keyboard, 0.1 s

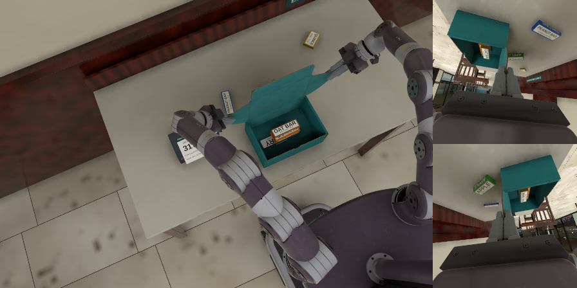R 345 1139 625, -66 71 -24, 35 1 -94, 6. L -17 1144 465, 63 70 33, -46 -1 89, 6. Base. Camera 2119, -5 95 31, 100 6 0

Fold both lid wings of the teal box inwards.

R> d2 s6 e5 x2 L> d3 s5 q5 x6
